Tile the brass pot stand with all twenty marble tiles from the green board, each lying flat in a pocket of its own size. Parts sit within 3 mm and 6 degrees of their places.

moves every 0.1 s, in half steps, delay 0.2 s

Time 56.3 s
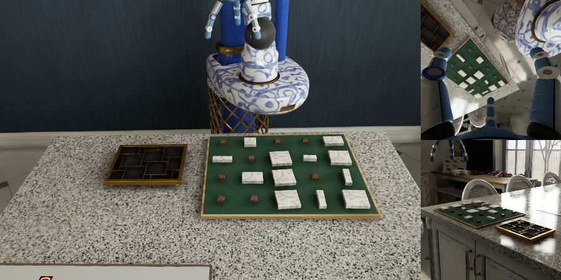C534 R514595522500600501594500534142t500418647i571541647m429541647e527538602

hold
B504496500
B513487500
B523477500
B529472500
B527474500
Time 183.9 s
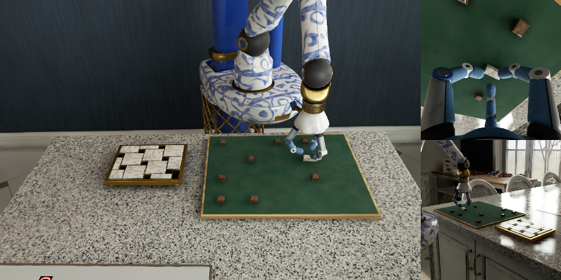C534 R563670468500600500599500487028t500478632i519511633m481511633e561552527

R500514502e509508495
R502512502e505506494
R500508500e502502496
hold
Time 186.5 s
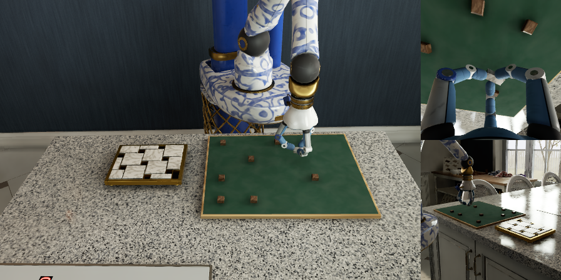C534 R553666467500600500595500470017t500484632i515508633m485507633e558550529

R407500487500538500500e480510476
R407500487500540500500e482512474
R407500489500540500500
R407500489500538500500i492498495m509497493
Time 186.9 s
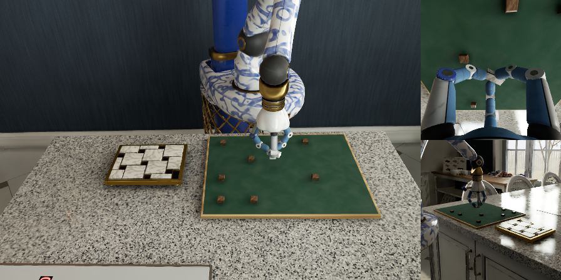C534 R534665464500600500583500444017t500484632i515508632m485507633e553550525

R407500489500538500500
R407500489500538500500
R407498489500538502500
R407498489500538502500
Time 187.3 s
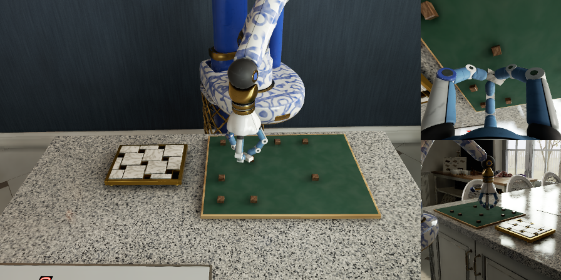C534 R514665462501600500564499423017t500484632i515508633m485507633e547553519

R409500489500538500500e471528465
R406500491500538500500
R407500489500538500500
R407500489500538500500
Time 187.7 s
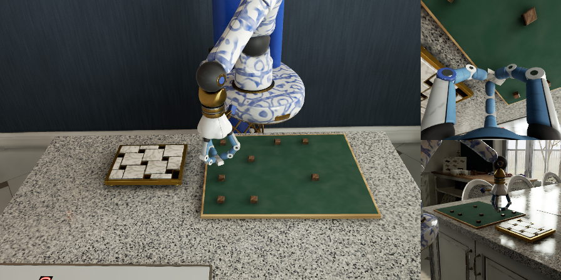C534 R495665459501600500540500408017t500484631i515508633m485507632e540558512

R409500489500538502500
R423502490498538502500
R438506494498536500500
R458514496500528500500
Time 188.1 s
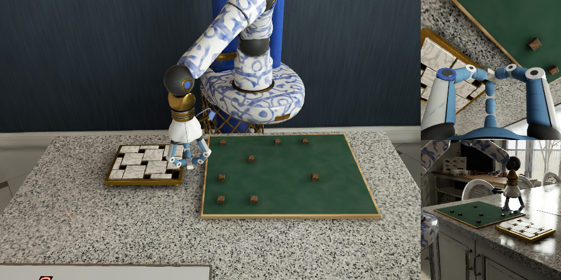C534 R476665457500600501514501401017t500484631i515508633m485507632e531565505

R474520497500518502500t500502500i491498495m509498495
R490518497
R498512500498504500500t500502499
hold
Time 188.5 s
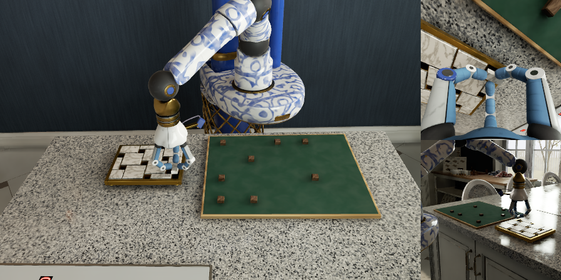C534 R468669456500600501496501400017t500484632i515508633m485507632e525570501

hold
Ri490498494m510498495
hold
R500500500
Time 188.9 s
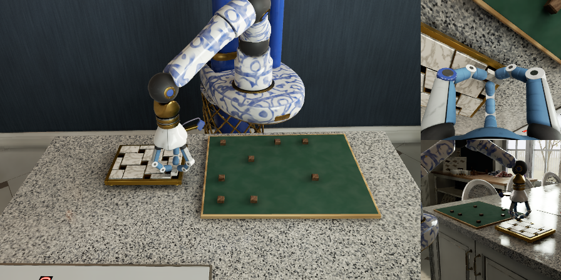C534 R468670456500600500494500400017t500484632i515508633m485507632e525571501

R500504500
R502508500
R502510500
R500508500m510498494
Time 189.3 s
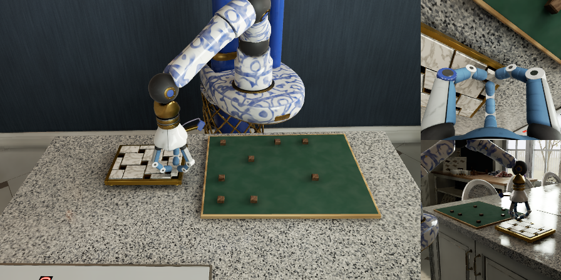C534 R468670456500600500495500400017t500484632i515508633m485507633e525571501

R500506500
R500506500
Re507506495
hold
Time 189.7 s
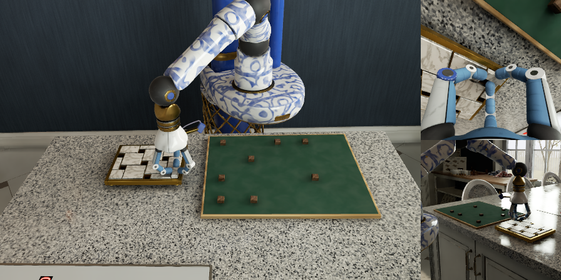C534 R468672456500600500495500400017t500484632i515508633m485507633e525572500

hold
Rt500501500
Ri493499496m508499496
Ri497499499m503500499
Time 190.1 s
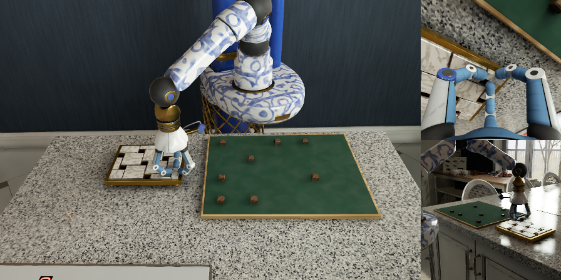C534 R468672456500600500494500400017t500484632i515508633m485507633e525573500

Rt500499500i501500500m499500500
Rt500498500i501501500m499501500
Rt500497500i502501500m498501500
Rt500495500i504503500m495503500
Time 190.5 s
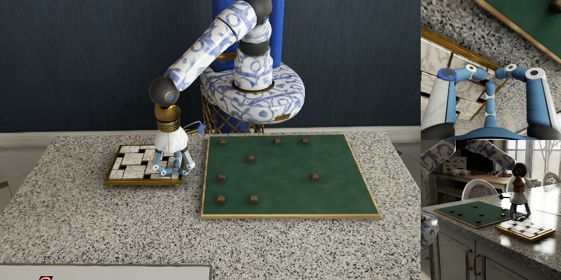C534 R468672456500600500495500400017t500484632i515508633m485507633e525572500

Rm496503500
Rt500497500
Rm499502500
hold
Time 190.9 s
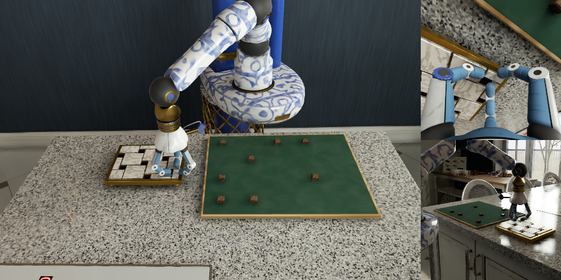C534 R468672456500600500495500400027t500479632i519511633m481510633e525572500

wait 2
R500490500
R502482500
R512474497
R525470494m501500500
R549472489t500502499i497498498m503498498
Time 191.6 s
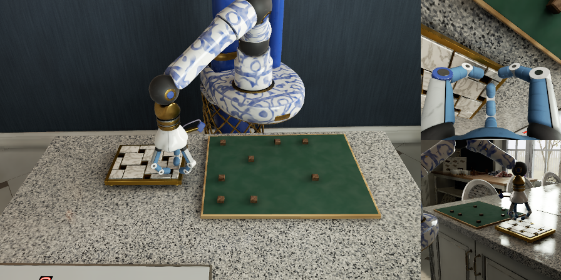C534 R468670456500600500495500400028t500478632i519511633m480511633e526572500

R572480485t500501501i499500500m501499500
R592490479t500502500i497499499m502499499
R601498476502500500500t500500501i500500501m500500501
R592510479
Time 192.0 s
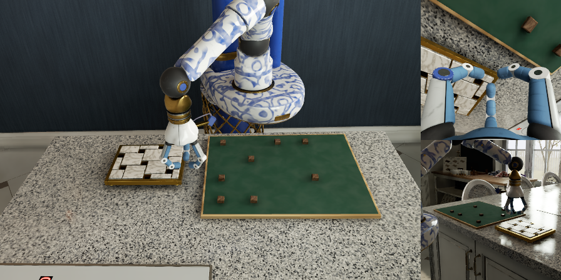C534 R477665454500600500495500400025t500479632i518510632m482510632e532567503

R574520485e544508500
R549524491
R529522493
R512514497
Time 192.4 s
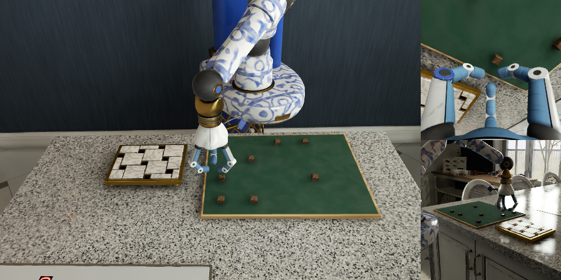C534 R496667450500600500495500400025t500479633i518510633m482510633e543567504

R504506498500502500500
hold
hold
R498504500500496500500
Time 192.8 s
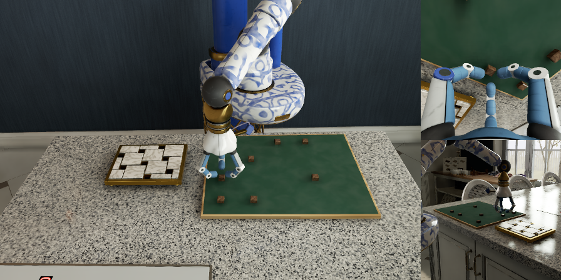C534 R500670449500600500494500400025t500479633i518510633m482510633e545568504

R498510500500494500500
R500514500
R500514500
R500512500
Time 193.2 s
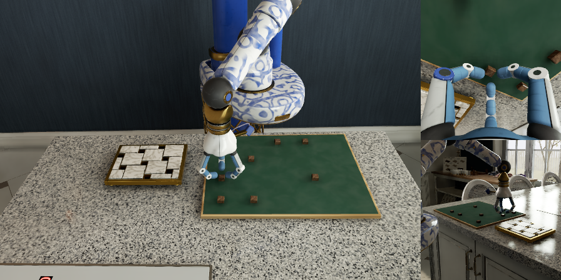C534 R500671449499600500496500400025t500479633i518510633m482510633e545569503

R500508500
hold
hold
R500500500t500503500i497499500m503499500
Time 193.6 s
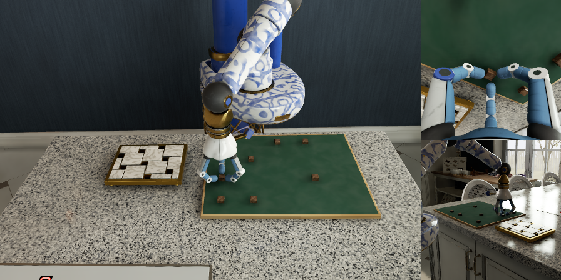C534 R500674449499600500496500400025t500479633i518510633m482510633e545570503

Rt500505500i496498500m505497500
Ri495498500
Rt500504500i496497500m505497500
Rt500504500i496497500m505497500
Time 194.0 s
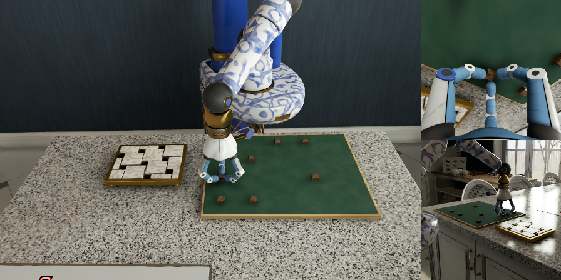C534 R500674448499600500496500400019t500483633i515509633m485509633e545570502

Rt500500499i499499499m502499499
Rt500502497i496498496m504498496
Ri495497495m505497495
Ri495498496
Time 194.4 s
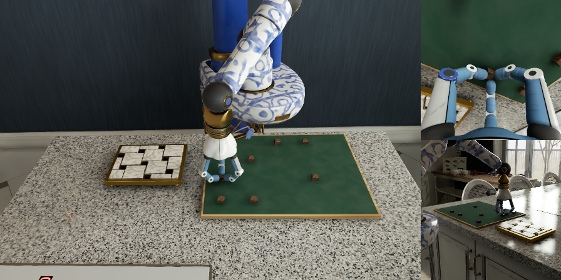C534 R500673448499600500496500400015t500484633i514508633m487507634e545570503

Rt500503498i494497496
Rt500504498i493497496m506497496
Rm507497496
Rm507497495
R500498500
R500492500
R498482500
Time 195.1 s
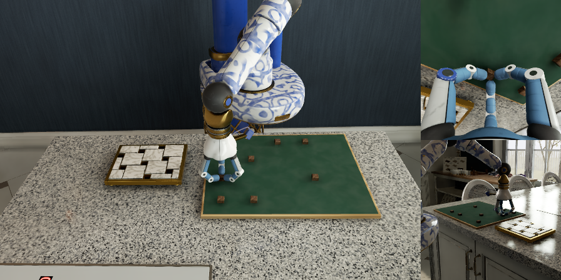C534 R500674449499600500496500400015t500484632i514508632m487507633e545570502

R490472503
R477468506
R455468510
R434472514
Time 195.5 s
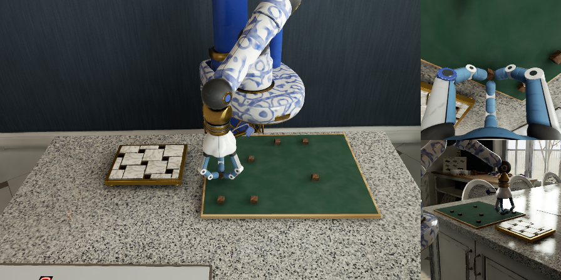C534 R499670449500600500496500400015t500484632i514508632m487507632e544568504

R414482516
R402492519e447510487
R398498520e443516486
R400500520e439518488
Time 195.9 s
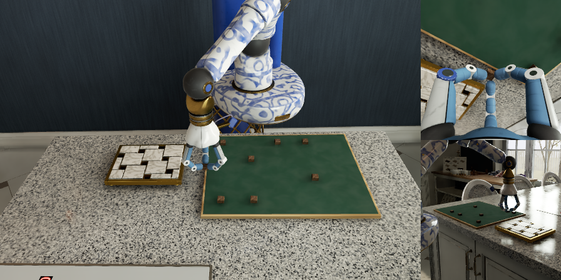C534 R487665451500600500496500400015t500484632i514508632m487507632e537567504

R400500520498502500500e436520492
R400500520
R399500522
R399500522
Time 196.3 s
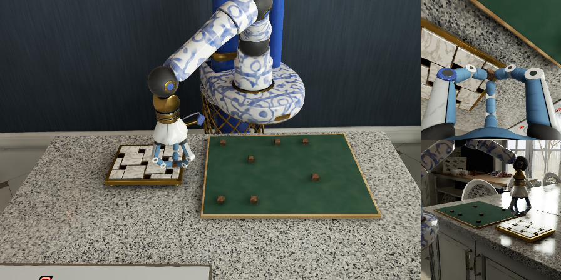C534 R465665455500600500496500400015t500484632i514508632m487507632e524571501

R400500520500500502500
R402500519
R416504516
R432508513
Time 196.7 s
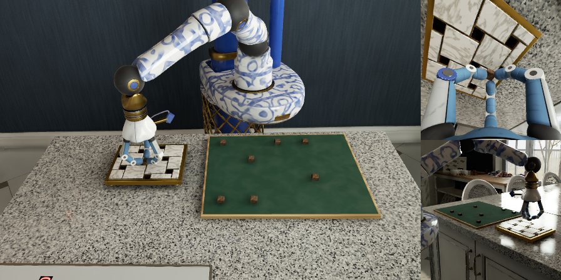C534 R444665459501600500496501400015t500484632i514508632m487507632e509576501

R457514510
R473520505
R488518503
R496512502
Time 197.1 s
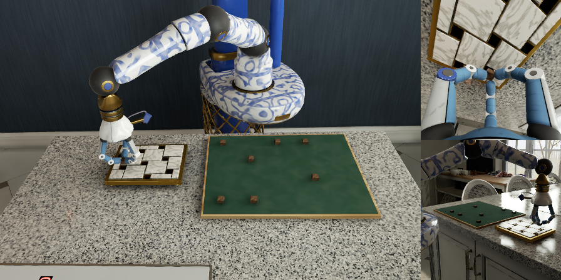C534 R430667462500600501496501400015t500484632i514508632m487507632e497583502

R500504500i492497495
hold
hold
hold
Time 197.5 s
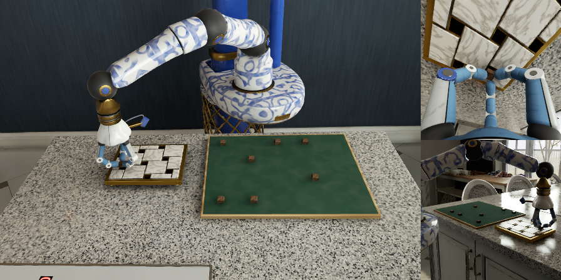C534 R428669463500600500495500400015t500484632i514508632m487507632e496585502

R500504500500502500500
R500510498500504500500
R500510498
R500508500
R500508500
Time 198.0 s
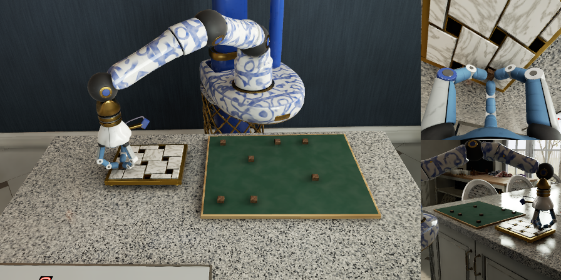C534 R428671462500600500494500400015t500484632i514508632m487507632e496585502

R500506500
R500504500
hold
hold
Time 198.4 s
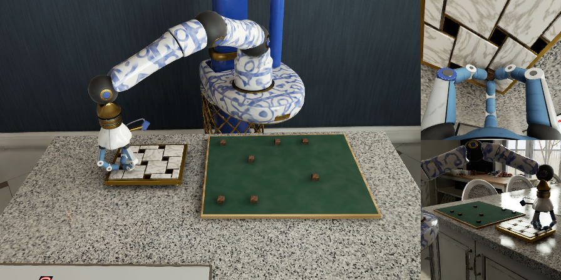C534 R428672462500600500494500400015t500484632i514508632m487507632e495586501

hold
Rt500502499i496498498m504498498
Rt500499500i499500500m501500500
Ri501501500m499501500
Rt500498500i502501500m498501500
Rt500497500i503502500m497502500
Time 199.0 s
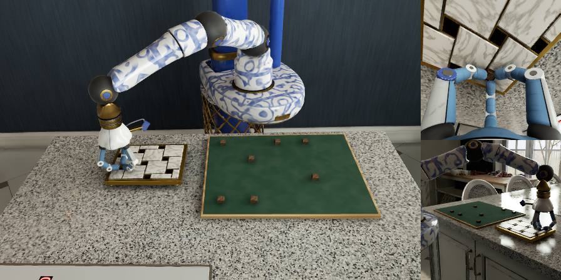C534 R428672462500600500494500400015t500484632i514508633m487507633e495586501

Rt500496500i504502500m496503500
Ri503502500
hold
hold
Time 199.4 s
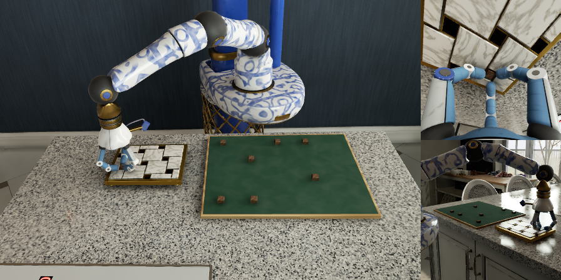C534 R428672462500600500494500400023t500480632i517510632m484509632e495586501

Rm499500500
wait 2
R500490500e504500496
R502480500
R511474495
R523470490500502500500
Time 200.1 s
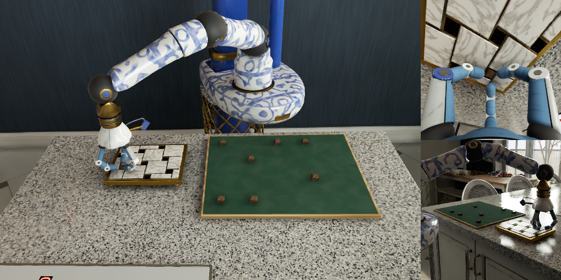C534 R428671462500600500494500400026t500479632i518510633m482510633e496586501

R544472478
R566480466500502500500
R585490456
R595496453500502498500
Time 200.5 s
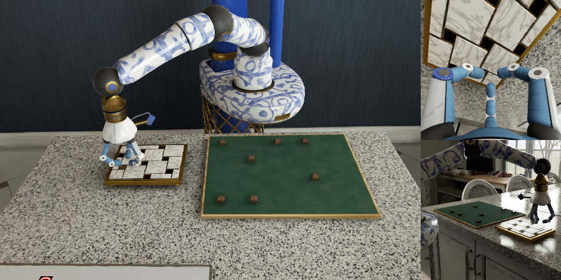C534 R435666459500600500493500400026t500479632i518510633m482510633e500582501

R599498451
R599500449500502500500e566494486
R599500449502502500500e566500486
R599500449502502498500e559502490
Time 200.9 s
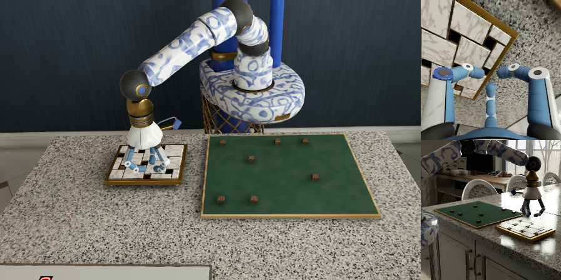C534 R454665449500600500492500400026t500479632i518510633m482510633e513578499

R599500451500502498500e555502491
R599500451
R599500449500502500500
R595502451500504498500
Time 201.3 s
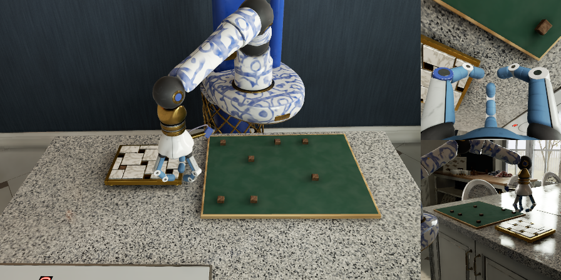C534 R475665439500600500490500401026t500479632i518510633m482510633e526578496

R582510458
R565520468
R544524478
R525522486500502500500
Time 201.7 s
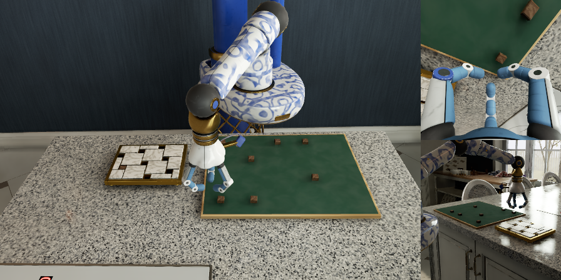C534 R494666429500600500488500401026t500479632i518510633m482510633e535580495

R513514493
hold
hold
hold
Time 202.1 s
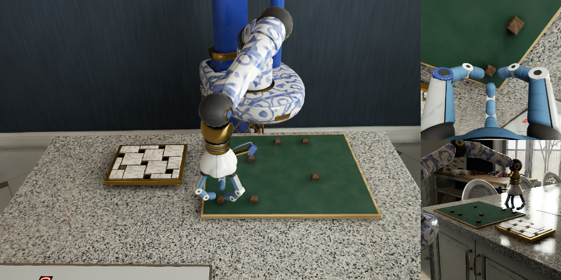C534 R499670427500600501487500401026t500479632i518510633m482510633e538583493

R498504500
R498510500498498500500
R500514500
R500514502
R500512500
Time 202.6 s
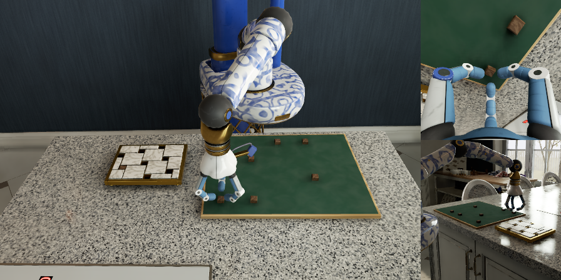C534 R499671427500600500488500401026t500479632i518510633m482510633e538583493

R500508500
R500504500
hold
R500500500t500503500i498499500m502499500
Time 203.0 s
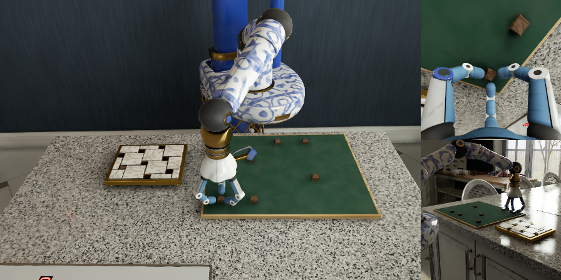C534 R499674427500600500488500401026t500479632i518510633m482510633e538584493

Rt500505500i496498500m504498500
Rm504498500
Rt500504500i496498500m504498500
Rt500503500i496497500m504498500
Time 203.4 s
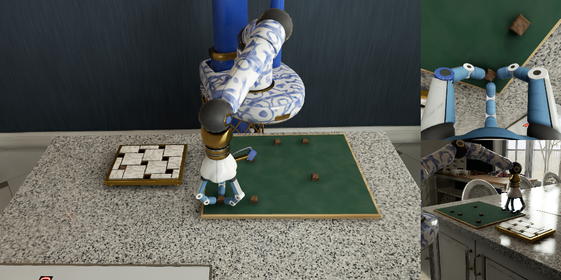C534 R499674427500600500488500401022t500481632i517510633m483510633e538584493

Rt500503500i496497500m504498500
Rt500500499i498499498m502499498
Rt500502498i495498496m505497496
hold
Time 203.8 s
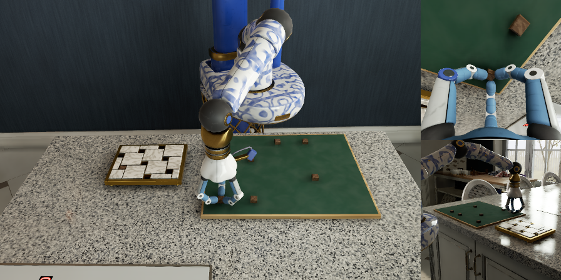C534 R499674427500600499488499401015t500485633i514508633m486508633e538584493

hold
R500492500t500503498i494497496m506497496
R498482502
R491472507t500504497i493497495m507496495
R480468516
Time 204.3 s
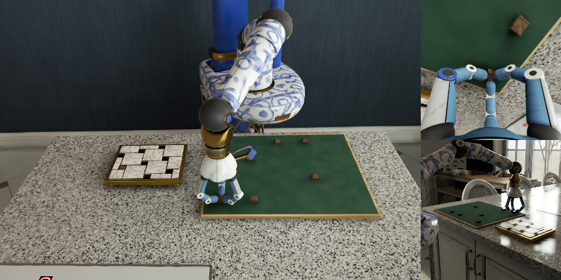C534 R499673427500600500488500401015t500484632i514508632m486507633e538584493

R459466530500498500500e491478511
R439470544
R422480555500498500500
R414492562502496500500
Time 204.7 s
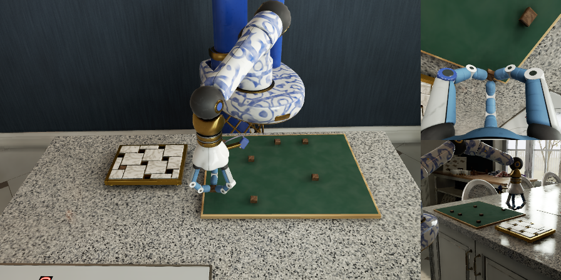C534 R493667431500600499489499401015t500484632i514508632m486507633e537580495

R409500565
R409500567500498500500
R407500567500498500500
R407500565500496502500e455494510
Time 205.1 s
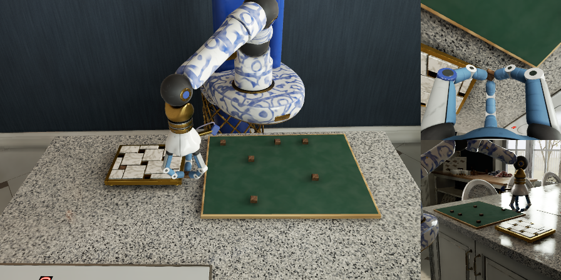C534 R475665444500600500491500400015t500484632i514508632m486507633e529575498

R409500565
R413500564502498502500
R422502557502498500500
R439508544500496500500
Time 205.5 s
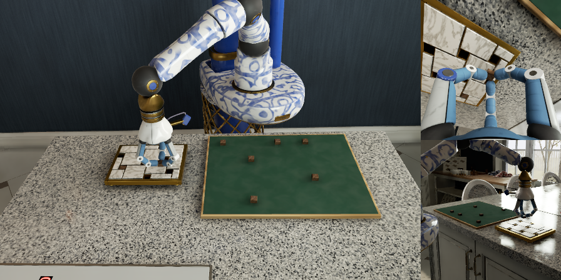C534 R456665458500600499493499400015t500484632i514508632m486507633e519572501

R461514530
R476518518
R487516507
R496512502
